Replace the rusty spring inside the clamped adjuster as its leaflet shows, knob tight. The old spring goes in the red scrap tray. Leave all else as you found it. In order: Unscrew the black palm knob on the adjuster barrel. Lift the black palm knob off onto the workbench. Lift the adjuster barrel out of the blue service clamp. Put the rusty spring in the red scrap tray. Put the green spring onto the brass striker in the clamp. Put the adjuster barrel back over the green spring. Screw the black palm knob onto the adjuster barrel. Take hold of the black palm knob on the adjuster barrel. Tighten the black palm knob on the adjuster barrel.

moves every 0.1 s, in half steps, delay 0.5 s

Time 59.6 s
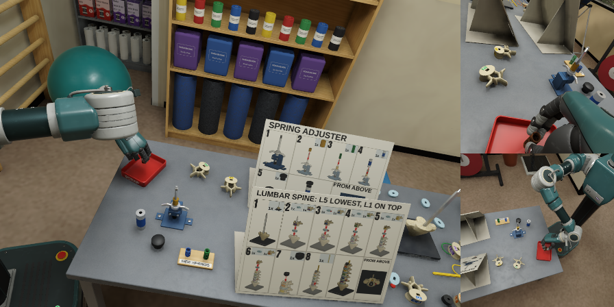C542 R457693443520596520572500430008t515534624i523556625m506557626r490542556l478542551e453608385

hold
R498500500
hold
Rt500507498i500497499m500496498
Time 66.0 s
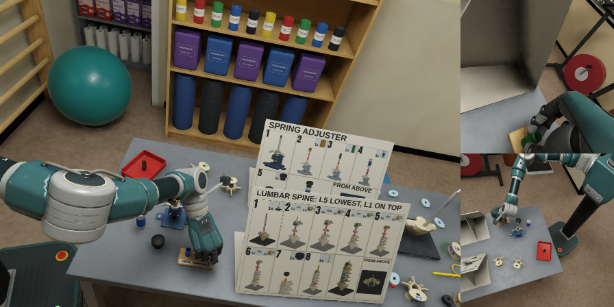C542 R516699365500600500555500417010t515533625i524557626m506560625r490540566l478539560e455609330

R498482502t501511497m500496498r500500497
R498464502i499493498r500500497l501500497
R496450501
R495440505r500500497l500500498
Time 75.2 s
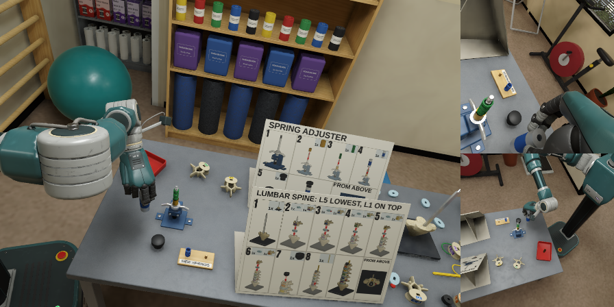C542 R470667389500600500548500412018t516529624i524561625m507562626r490541558l479540553e453586336

R546508522t500515496m499491496r500501499e509510525
R517526510t501517495i498492498m499490496
R502522502t501519494i498491497m499489495
hold
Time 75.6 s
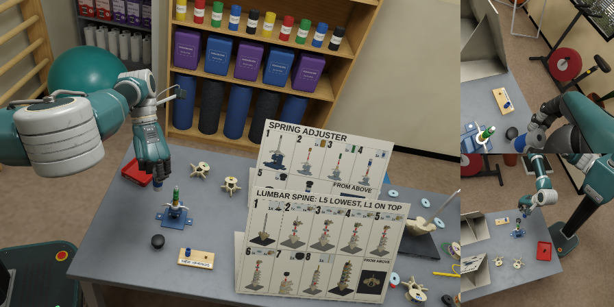C542 R481650393500600500548500412018t516529624i524561625m507562626r490542556l478541552e451576340

hold
hold
Rt500514496i499494498m500492497
R496500501
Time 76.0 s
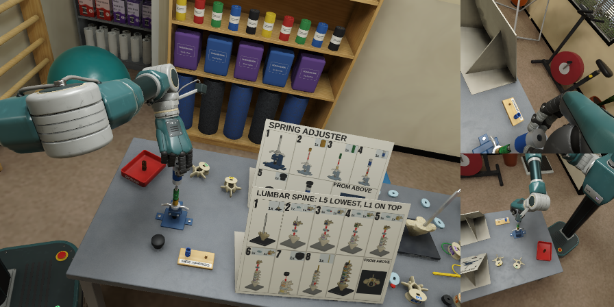C542 R490652397499600499548500412017t516529624i524560625m506562625r490543556l478542551e453578345

R498512502
R500522500498500502500
R500526500
R498524502
R496520501
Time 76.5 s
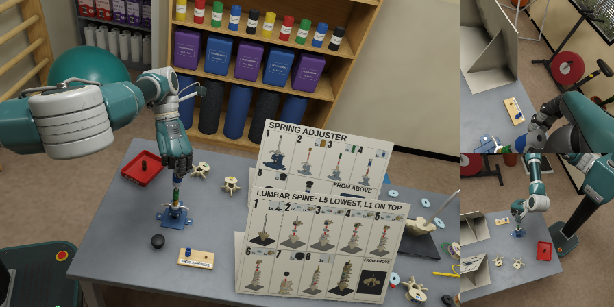C542 R490652397500600500548500413017t516529624i524560625m505562625r490543556l478542551e453578345

R496516501
hold
R498502502
hold
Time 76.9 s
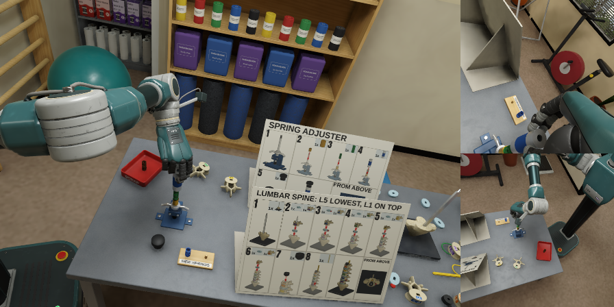C542 R490658397499600499548499413017t516529624i524560625m505562625r490543556l478542551e454581346

hold
R498514502500500502500
R498530502
R498536502
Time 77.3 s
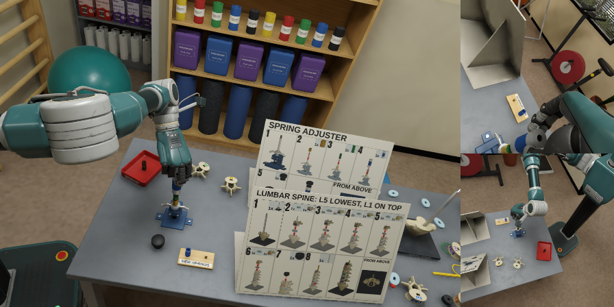C542 R490660397499600499548499413017t516529624i524560625m505562625r490543556l478542551e454582346

R498534502
R498528502
R496520500
R496508500
hold
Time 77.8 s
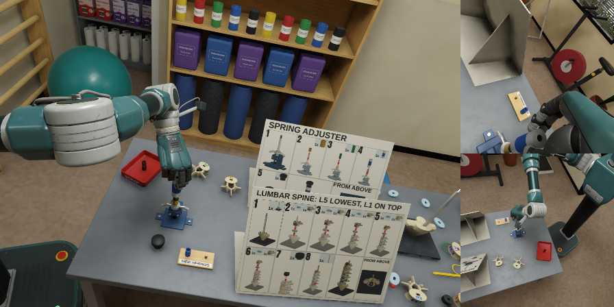C542 R490665397498600499549500413017t516529624i524560625m505562625r490543556l478542551e455586347

R498500502
hold
R498498502
hold
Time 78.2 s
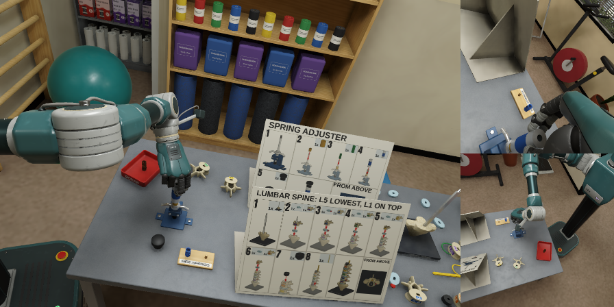C542 R490670397498600499548500413017t516529624i524560625m505562625r490543556l478542551e456588348

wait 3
R496502501
R496510501
R498514502
R498516502
R498516502
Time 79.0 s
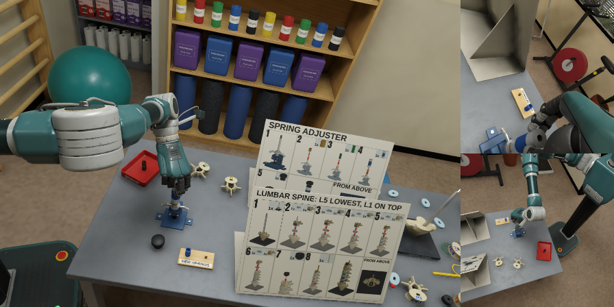C542 R490670397498600499549500413017t516529624i524560625m505562625r490543556l478542551e456588348

R498514502
hold
hold
hold
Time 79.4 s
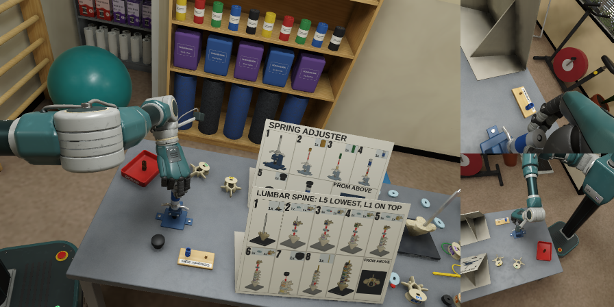C542 R490673397498600499548500413017t516529624i524560625m505562625r490543556l478542551e456590348

Rt500507498i499497499m500495498
Rt499500500i500499500m500499500
Rt500499500i500501500m500501500
R498496502t500499500i500502500m500502500
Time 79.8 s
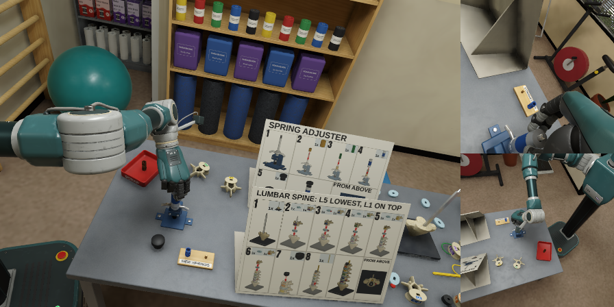C542 R490675397498600499549500413018t516529624i524560625m505562625r490543556l478542551e457591349

R498482502t500498500i500502500m500502500
R498462500t500498500i500502500m500503500
R496442498498498500500t500493500i500510500m500508500r500500503l501498502
R493434491498494500500t500488500i500515500m500513500r500499503l500499503
R484460464500480498500t500491500r500498507l500498506
R474498434502466498500m501505500r500499504l500499504e479484413
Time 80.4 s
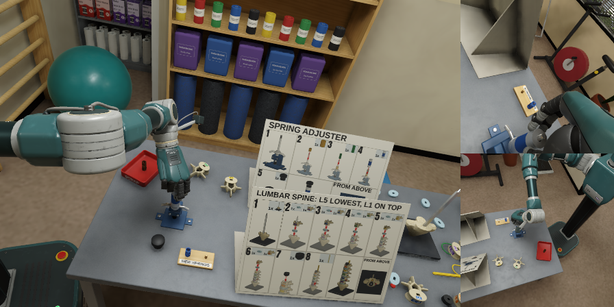C542 R490674397498600499548500413022t515527624i524563625m505565626r490543556l478542551e457590348

R471532428502458500500m501501499e477498408
R473554442502456500500r500500502l501500502e482530415
R479572457500456500500e488560422
R482580464500458498500r500500502e486576422
